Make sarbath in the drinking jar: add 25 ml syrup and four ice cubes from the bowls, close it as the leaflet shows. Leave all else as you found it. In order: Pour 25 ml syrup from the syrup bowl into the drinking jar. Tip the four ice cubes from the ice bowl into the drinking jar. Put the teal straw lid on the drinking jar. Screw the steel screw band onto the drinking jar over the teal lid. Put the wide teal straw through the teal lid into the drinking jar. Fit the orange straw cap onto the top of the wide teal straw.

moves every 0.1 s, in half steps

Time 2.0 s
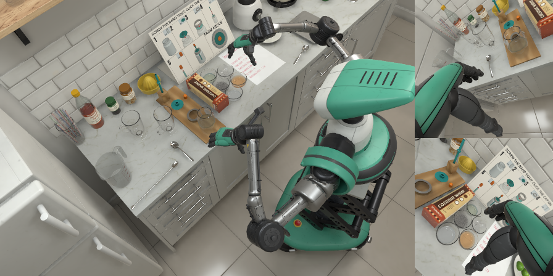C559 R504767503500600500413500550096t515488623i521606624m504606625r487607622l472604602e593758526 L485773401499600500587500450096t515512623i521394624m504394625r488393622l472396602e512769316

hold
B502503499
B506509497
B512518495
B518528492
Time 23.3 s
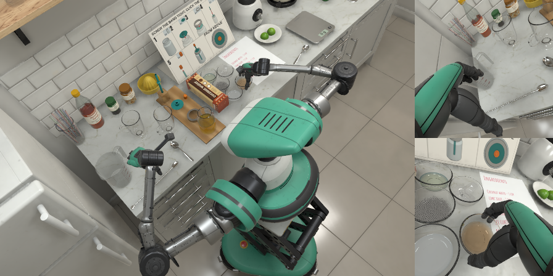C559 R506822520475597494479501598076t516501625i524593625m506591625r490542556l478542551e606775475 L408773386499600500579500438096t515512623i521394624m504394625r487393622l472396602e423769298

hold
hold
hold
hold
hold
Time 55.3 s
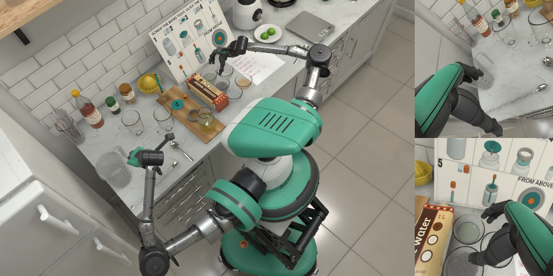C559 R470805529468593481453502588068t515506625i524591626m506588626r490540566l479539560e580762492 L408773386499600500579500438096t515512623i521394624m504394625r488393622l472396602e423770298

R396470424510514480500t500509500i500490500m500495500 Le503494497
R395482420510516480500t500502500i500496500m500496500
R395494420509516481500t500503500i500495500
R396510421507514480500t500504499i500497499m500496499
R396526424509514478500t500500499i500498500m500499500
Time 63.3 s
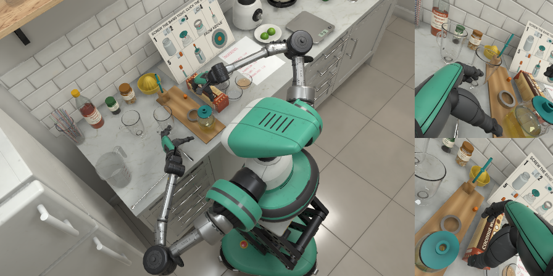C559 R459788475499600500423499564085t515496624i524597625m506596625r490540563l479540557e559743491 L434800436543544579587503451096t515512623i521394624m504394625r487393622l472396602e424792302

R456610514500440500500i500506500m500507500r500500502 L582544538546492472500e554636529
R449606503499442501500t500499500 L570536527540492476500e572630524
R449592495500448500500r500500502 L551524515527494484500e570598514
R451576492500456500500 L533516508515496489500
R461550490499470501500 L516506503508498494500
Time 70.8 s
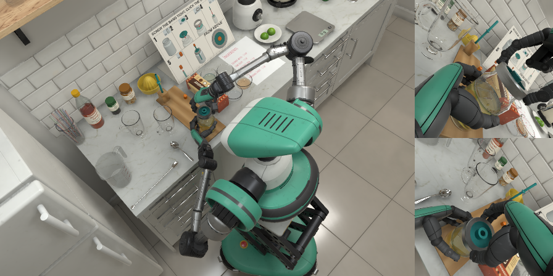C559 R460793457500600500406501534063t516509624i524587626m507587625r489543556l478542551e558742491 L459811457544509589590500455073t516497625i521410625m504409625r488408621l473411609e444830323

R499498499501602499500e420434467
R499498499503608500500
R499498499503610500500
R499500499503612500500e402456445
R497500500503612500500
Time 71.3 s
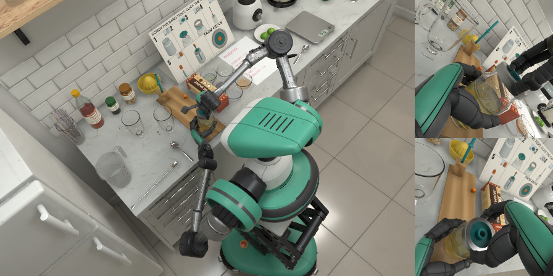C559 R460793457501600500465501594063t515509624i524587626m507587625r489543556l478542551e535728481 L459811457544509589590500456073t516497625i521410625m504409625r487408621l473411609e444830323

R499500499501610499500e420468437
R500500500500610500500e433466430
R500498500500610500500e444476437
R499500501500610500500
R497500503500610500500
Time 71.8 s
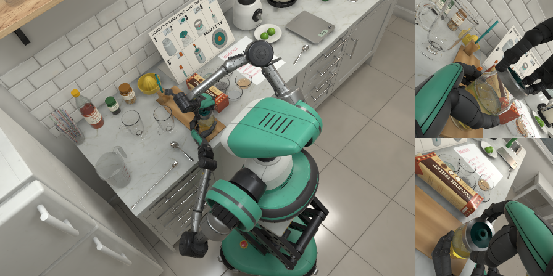C559 R459793457501600500569499573063t514508624i524587626m507587625r489543556l478542551e517723466 L459811456544509589590500455073t516497625i521410625m504409625r487408621l473411609e444831323

R500502503500610500500
R500502503499610501500
R500502503497612500500t506545488
R500502503497612500500e506516521
R500502503499610501500
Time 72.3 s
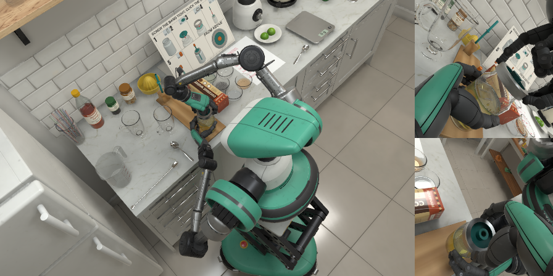C559 R459794457502600500598498480063t513509624i524587626m506587625r489543556l478542551e513728468 L459811457544509589590500455073t516497625i521410625m504409625r487408621l473411609e444831323

R501500501499610501500
R501500501499612501500e557520559
R502500504500612503500e574532574
R502500504500612503500e591530570
R502500504500612503500e601524558
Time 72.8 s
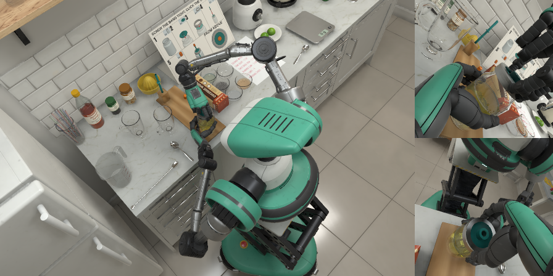C559 R460794457502600500536499407063t513509624i524587625m506588625r489543556l478542551e528733481 L459811457545509589589500455073t515497625i521410625m504409625r487408621l473411609e444830323

R502500504500612503500t507544489i497478498
R500500503502612504500e609508530
R501500501502612504500e609520527
R503500503502612504500e603518517
R503500503500610503500
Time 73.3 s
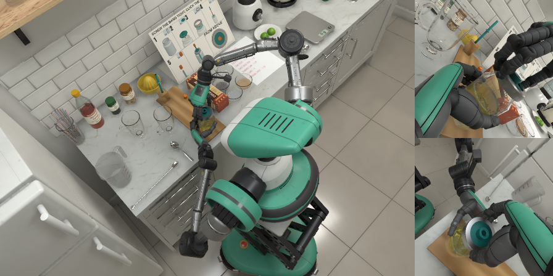C559 R460794458502600500440501420063t517510624i524588625m506588625r489543556l478542551e554737489 L460811457545509589589500455073t515497625i521410625m504409625r488408621l473411609e444831323

R501500501500594503500e563482486
R500500497501576501500
R499500499501550501500
R500500500501522501500
Rt501543488
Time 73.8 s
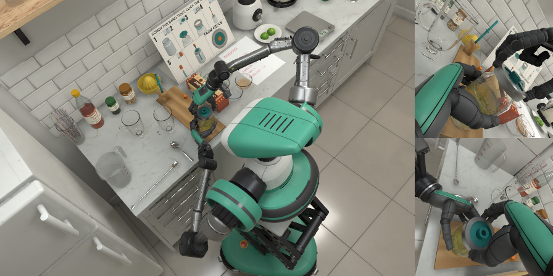C559 R460794457501600500406500467063t518509624i524588626m506588625r489543556l478542551e563730484 L460811456545509589589500455073t515497625i521410625m504409625r487408621l473411609e444831323

hold
hold
hold
Rt500525496i499487499m500486498
Rt500502500i500499500m500499500
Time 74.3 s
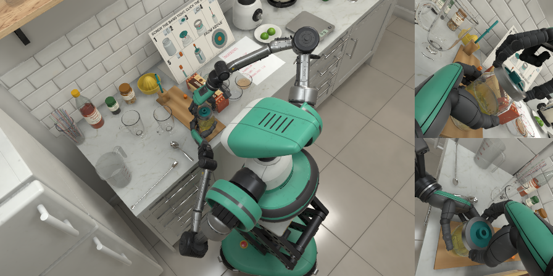C559 R460794457501600500406500467064t518509624i524588625m506588625r489543556l478542551e563730484 L460811457545509589589500455073t515497625i521410625m504409625r487408621l473411609e444831323

Rt500499500i500501500m500501500 Lt503459493
Rt500499500i500501500m500501500
Rt500499500i499502500m500501500
Rt500498500i499502500m500502500
Rt499491499i499508500m500508500r500499502l500499502
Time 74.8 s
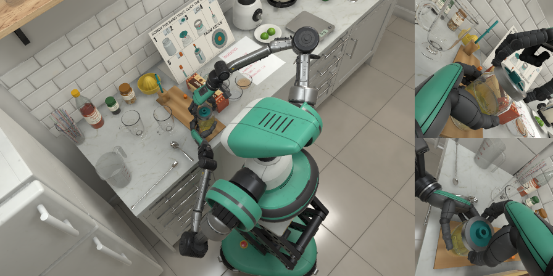C559 R460794458501600500406501467070t518506624i524592625m506591625r489543556l478542551e563730484 L460811456545509589589500455073t516497624i521410625m504409625r487408621l473411609e444831323

Rt498489500i500512500m500512500r500498506l500499503
Rt498492500i500508500m500508500r500499505
Rt498498500i500501500m500501500r500499503l501499505
Ri500497500m500496500r500500502
Ri500498499m500495500
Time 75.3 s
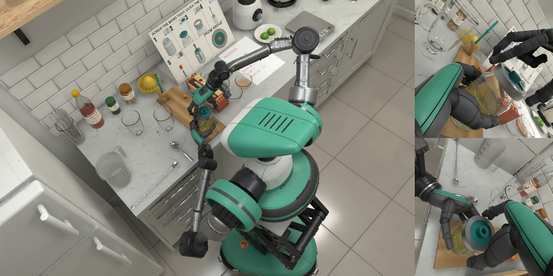C559 R460794458501600500406501467085t516497624i523597627m506599625r490541561l478540557e563730484 L459811456544509589590500455073t516497624i521410625m504409625r487408621l473411609e444831323

R500498497500486500500i501502498r500500502l500500502
R499498499500456500500r500500502e485544529
R499500501500428500500i500498499
R499502504500408500500i500497500r500500502l501500501
R499500501499396499500
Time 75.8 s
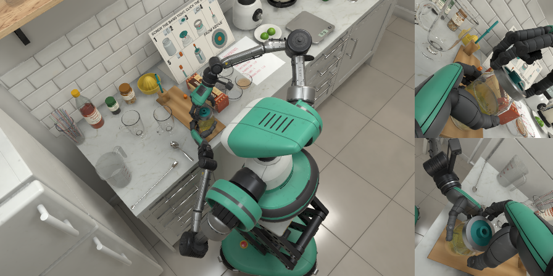C559 R460794458500600501431501428083t515498624i524596625m506596625r490541564l478540559e557740490 L459811456544509589590500455073t516497624i521410625m504409625r487408621l473411609e444831323

R499498499497390500500
R499500499497390500500r500499501l500499500
R499500499500390500500e401508485
R499500499501390499500e399498472
R498498496501390499500
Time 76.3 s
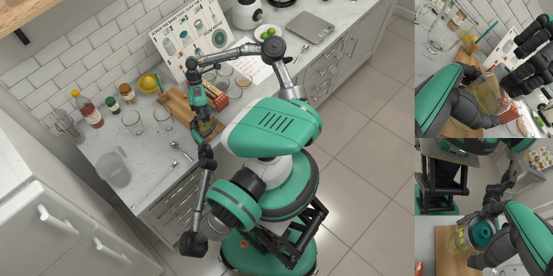C559 R460794458499600499514500401083t515498624i524595625m506596625r490540566l478539559e532744489 L459811456544509589590500456073t516497624i521410625m504409625r487408621l473411609e444831323

R498500496501390499500e410496460
R500500497501390499500
R500498497501390499500e438474450
R500498497503392500500e452446439
R500496497504398498500e471434437
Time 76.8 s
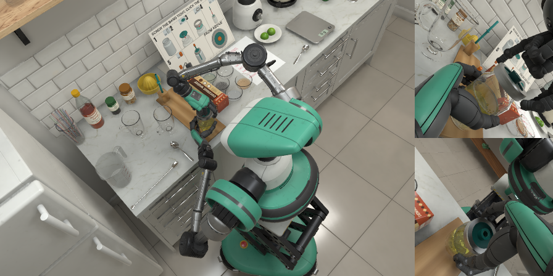C559 R459794457499600498595500468083t515498624i524595625m506596625r490540566l478539559e515739477 L459811456544509589590500455073t516497624i521410625m504409625r487408621l473411609e444831323

R501498499504410498500e484442446
R501498501503432500500
R501498501503466500500
hold
hold
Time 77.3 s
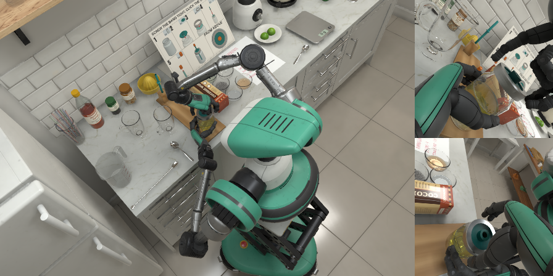C559 R459794457501600499599499517083t515498624i524595625m506596625r490540566l478539559e513732471 L459811456544509589590500455073t516497624i521410625m504409625r487408621l473411609e444831323

R500500500500500500500
hold
hold
R500498500
Rt500504500i500497500m500498500
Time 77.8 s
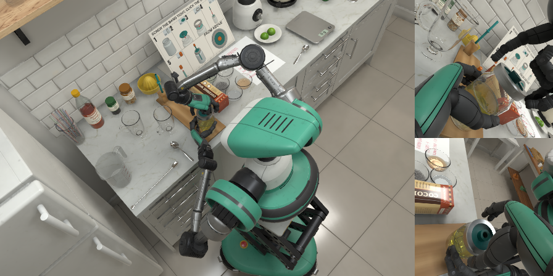C559 R459794457501600499599499517083t515498624i524595625m506596625r490540566l478539559e513732471 L459811456544509589590500455073t516497624i521410625m504409625r487408621l473411609e444831323

Rt500510500i500491500m500492500
Rt500514500i500487500m500488500
Rt500514500i500487500m500488500 Lt501459494l501500500
Rt500502500i500499500m500496500
Rt500516500i499494500m500494499r500500499l501501499
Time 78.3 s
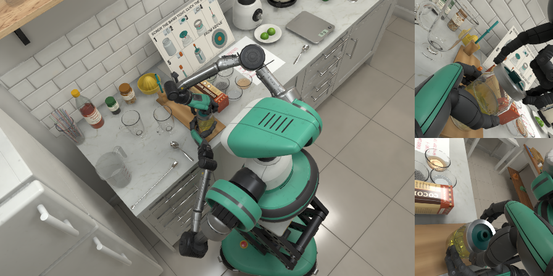C559 R459794457501600499599499517066t515505624i524586625m506588626r490540566l478539559e513732471 L459811456544509589590500455073t516497624i521410625m504409625r487408621l473410609e444831323

Rt502533496i498486499m500486498r500500497l501501498
Rt503547490i498478498m499479496l501501497
Rr500500497
Rt504545489i498477497m500477495r500500497l501500498
R501500499500504500500m500477495l500500498
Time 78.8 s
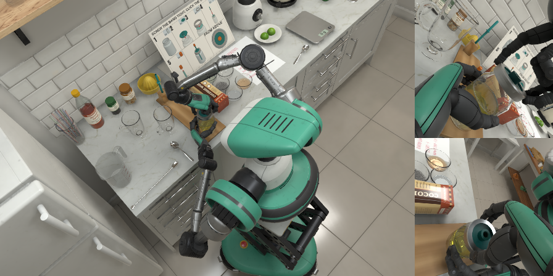C559 R459794457500600499599500517063t515508625i524586625m506588625r490540562l479540556e513732471 L459811456545509589589500455073t515497624i521410625m504409625r487408621l473410609e444831323

R501500499500528500500r500500497l500500498
R500500500500556500500e502502504
R501500501500580500500r500501497l500501498
R501500501500596500500
R501502501499602499500
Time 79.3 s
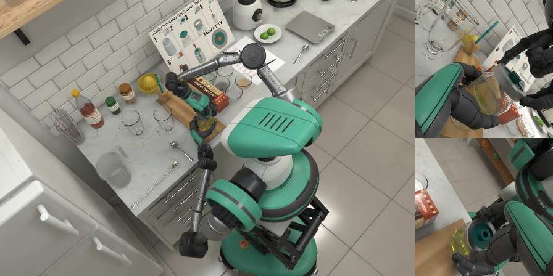C559 R459794457500600500593500463063t515508625i524586625m506588625r490541558l478541553e515733473 L459811456544509589589500455073t515497624i521410625m504409625r487408621l473410609e444830323

R501502501499604499500r500501498l500501498e543496527 Lt503459494l499502501
R500500500500604500500e559496533
R500502500500604500500e575512548
R500502503499604501500i498476497r500502499e585518552
R502502504500602503500e593518545
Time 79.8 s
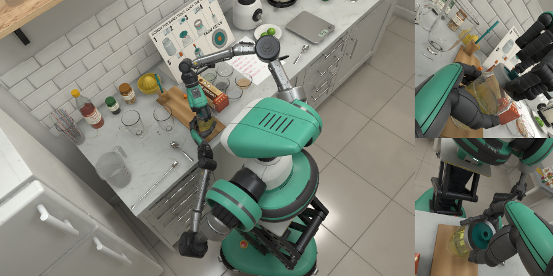C559 R460794457501600500523499403063t516509625i524586625m506588625r490542556l478542551e531734483 L459811456544509589589500455073t516497625i521409625m504408625r487408621l473411609e444830323

R500502503501592501500
R500502503500580500500e573508520
R499502501501562501500e560512516
R500502503500546503500
R500502503501542501500e542508507
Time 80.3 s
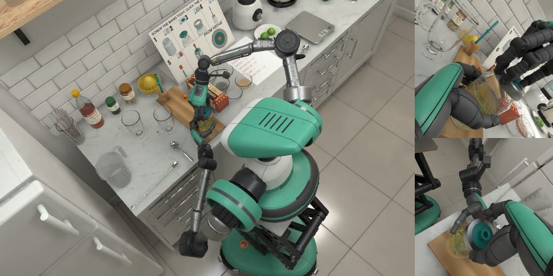C559 R460794457501600499459499409063t517509625i524586625m506588625r490543556l478542551e549736488 L459811457544509589590500455073t516496625i521409625m504408625r487408621l473411609e444830323

R500502503501548501500
R500502503501550501500e543510506
R500502503501550501500 Lt500460493l500501500
R500502503501552501500t501544489e537504501
R500502503504552501500e534500498
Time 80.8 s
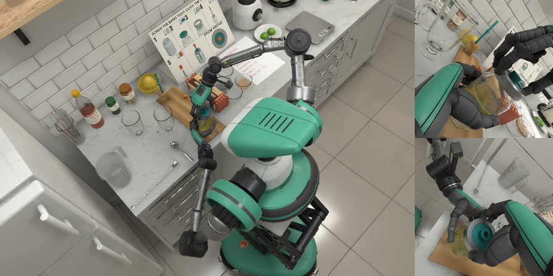C559 R460794457501600498423500437063t517509625i524586625m506588625r490543556l478542551e559737489 L459811457544509589589500455073t516496625i521409625m504408625r487408621l473410609e444830323

R500502503504546501500 Ll500503501
R500502503501538501500e520496496
R500502503501522501500
hold
R500502503503502500500
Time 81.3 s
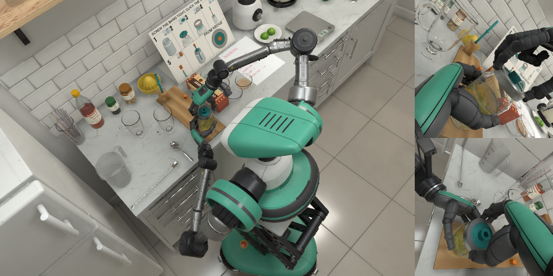C559 R460794457501600498408500460063t517509625i525586625m506588625r490543556l478542551e563736488 L459811457544509589589500455073t516496624i521409625m504408625r487407621l473411609e444830323

R500502503503500500500
hold
R500500500500500500500
Rt500544488m500477495
hold
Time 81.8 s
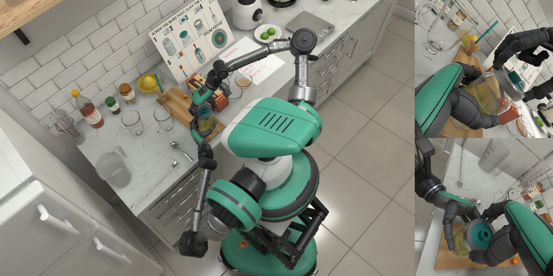C559 R460794457501600497408500461063t517509625i524586625m506588625r490543556l478542551e562736488 L459811457544509589589500455073t516496624i521409625m504408625r487407621l473411609e444830323

hold
R500500500500500500500
hold
hold
hold
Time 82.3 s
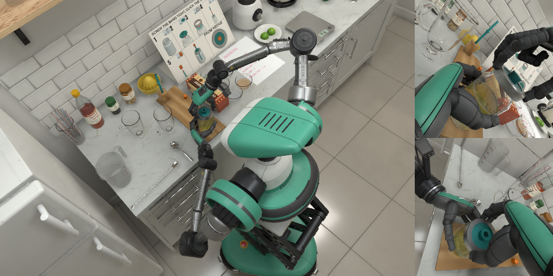C559 R460794457502600496408500462063t516508624i525586625m507588625r490543556l478542551e562736488 L459811457544509589590500455073t516496624i521409625m504408625r487407621l473411609e444830323

hold
Rt500523497i498488499m500488498
Rt501500500i500499500m500499500
Rt500499500i500501500m500501500
Rt500499500i500502500m500502500
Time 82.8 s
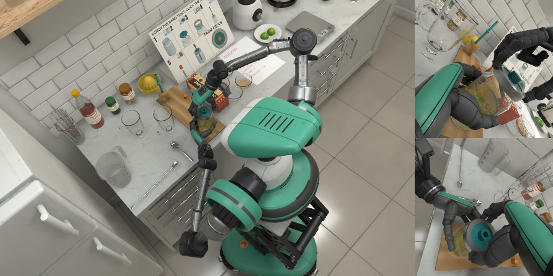C559 R460794457502600497408500462067t517506624i525587625m507589625r490543556l478542551e562736488 L459811457544509589590500455073t515497624i521409625m504408625r487407621l473411609e444830323

Rt499499500i500502500m500502500
Rt499498500i500502500m500502500
Rt499491499i499508500m500508500r500499504l501498502
R501498499t499491500i499511500m500509500l501497503
Rt499494500i499508500m500506500r500498507l501498505
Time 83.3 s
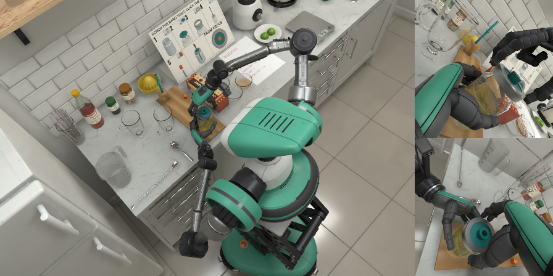C559 R460794457501600497408500461083t516499624i524596626m507597625r490542559l479540553e562736488 L459811456544509589590500455073t515497624i521410625m504408625r487407621l473411609e444830323

Ri499501500m499500500
Rt500501500i500496500m499497500r500500503l500500503
Ri500496500r500500502
R501500501504484501500t500501500m500498500r500500502l500500502
R502502504504456501500
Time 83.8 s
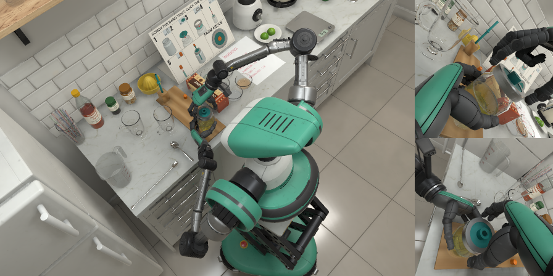C559 R460794457501600498410500457083t515498624i524595626m506596625r490541564l478539557e562737488 L459811456544509589590500455073t515497624i521409625m504408625r487407621l473411609e444830323

R500502506501430501500l500500502
R499502504499414501500r500499501
R499500501499406501500
R499500499499404501500 Lt503459494l500502501
R499500499499402501500
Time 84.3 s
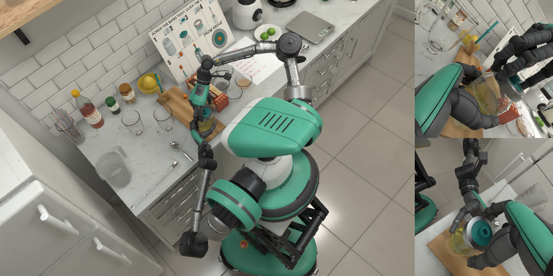C559 R460794458500600499456500410082t515498624i524595626m506596625r490540566l478539559e548745492 L459811456544509589590500456073t515497624i521410625m504408625r487407621l473411609e444830323

R497500500499402501500e410506487
R497500500499410501500
R499498499500422500500
R501500499500444500500
R501500499501472499500
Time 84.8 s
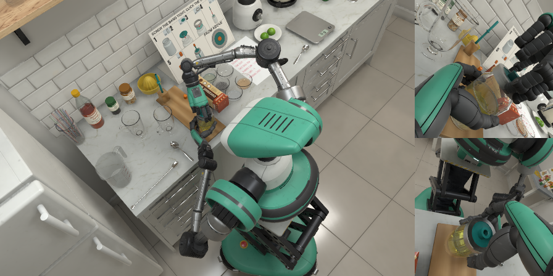C559 R459794457499600497537497407082t515498624i524595626m506596625r490540566l478539559e529747489 L459811456544509589590500455073t515497624i521410625m504408625r487408621l473411609e444830323

hold
hold
hold
hold
Rt500507500i500495500m500495500
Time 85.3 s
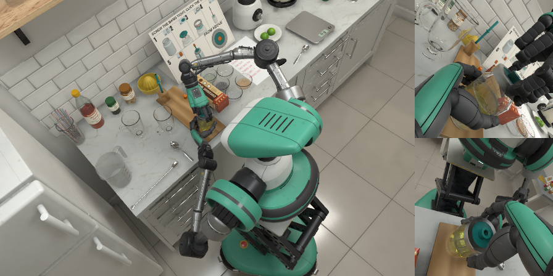C559 R460795458500600498540498408082t515498624i524595625m506596625r490540566l478539559e528747488 L459811456544509589590500455073t515497624i521410625m504408625r487408621l473411609e444830323

Rt500512500i500489500m500489500
Rt500513500i500489500m500488500
Rt500512500i500501500m500501500
Rt500507500i499498500m500497499
Rt501523498i499489500m500489498r500501498l501501498
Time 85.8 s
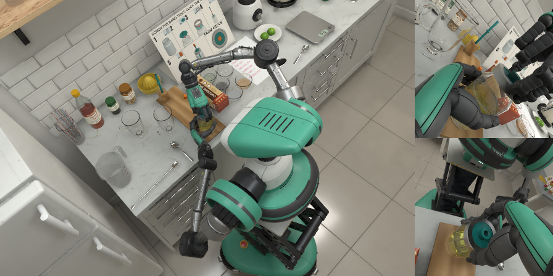C559 R460795457500600498540498408067t515509624i524590625m506592626r490540566l478539559e528747488 L459811456544509589590500455073t515497624i521409625m504408625r487408621l473411609e444830323

Rt503536493i498477498m500477496r500500497
Rt503541491i498476498m500476496l501501497
R500498500t504542489i498475497m500475495r500500497
Rt504543489r500500497l500500498
R500498500500508500500l500500498
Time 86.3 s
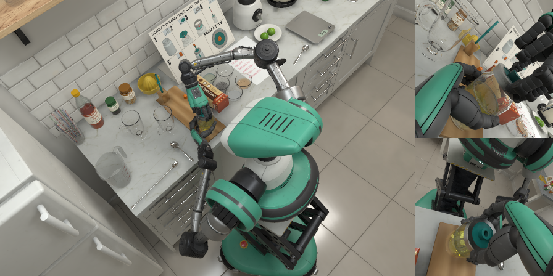C559 R460795458500600498540498408063t515510625i524587625m506589625r490540562l479540556e528747488 L459811456544509589589500455073t516497624i521409625m504408625r487408621l473411609e444830323

R500500500500522500500r500500497l500500498 Ll500501500
R501500501500536500500
R501500501500546500500r500501497l500501498
R501500501500550500500
R501500501500550500500
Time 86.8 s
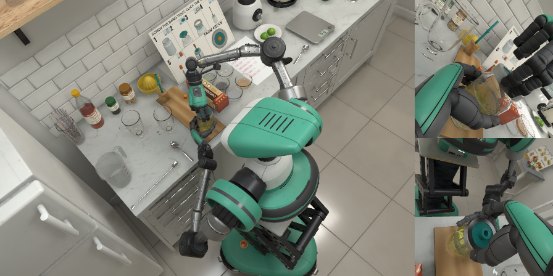C559 R460795458500600498509498400063t515510625i525587625m507589625r491541558l479541553e536747491 L459811456544509589589500455073t516497624i521409625m504409625r487408621l473411609e444830323

R501500501500552500500r499501498l500501498e547490507
R500500500500552500500
R500500500500552500500
R501500501500552500500r500502499 L501498499
R501500501500552500500
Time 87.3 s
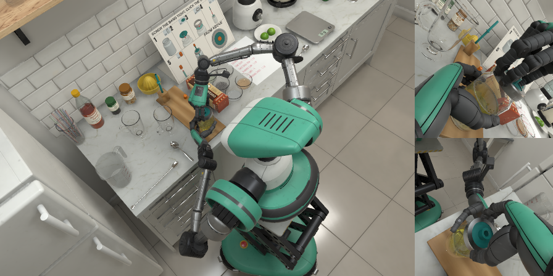C559 R460795457500600498463499407063t515510625i525587625m507589625r490542556l478542551e548745492 L459811457544509589589500455073t516497624i521409625m504409625r487408621l473411609e444830323

R500500503500552500500
R500500503500552500500
R501500501500552500500
R500500500500552500500e533480490
R500500500500552500500
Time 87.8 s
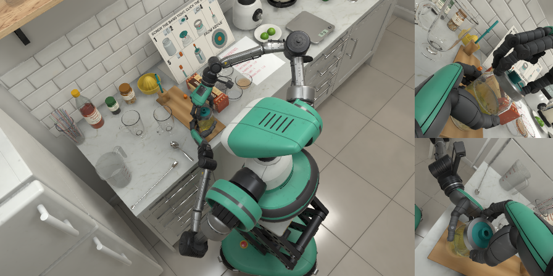C559 R460795457500600498425499434063t516510625i525587625m507589625r490543556l478542551e558742491 L459811457544509589589500455073t516497625i521409625m504409625r487408621l473411609e444830323

R500500500500548500500 Lt500459493l499500500
R501500501500542500500
R500500503500530500500
hold
hold
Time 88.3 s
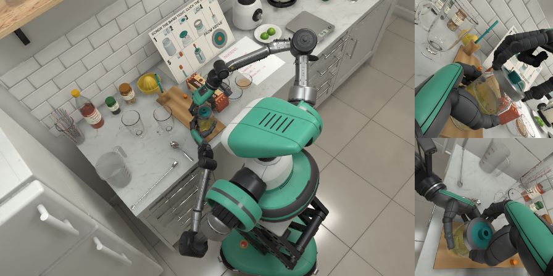C559 R460795457500600498408499460063t517510625i525587625m507589625r490543556l478542551e563737488 L459811457544509589589500455073t516497624i521409625m504408625r487408621l473411609e444830323

hold
R500500500
hold
hold
hold
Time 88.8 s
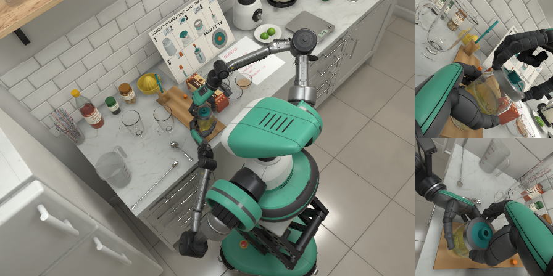C559 R460795457500600498408500460063t517510625i525587625m507589625r490543556l478542551e563737488 L459811457545509589589500455073t516497624i521409625m504408625r487408621l473411609e444830323

Rt500527495i498485499m499485498
Rt500505500i500498500m500497500
Rt500499500i500501500m500501500
Rt500499500i500502500m500502500
Rt500499500i500502500m500502500
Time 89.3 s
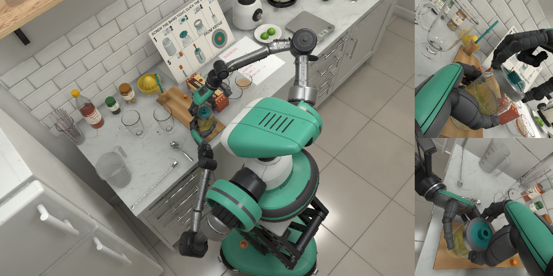C559 R460795457500600498408499460068t517507625i525589625m507591625r490543556l478542551e563737488 L459811457544509589589500455073t516497624i521409625m504409625r487408621l473411609e444830323

Rt500498500i500502500m500502500
Rt499492499i499506500m500506500r500498502l500499502
Rt499489499i498510500m500509500r500499504l500499503
Rt498492500m500506500r500498507l501498506
Rt499497500i499502500m499501500l500499504
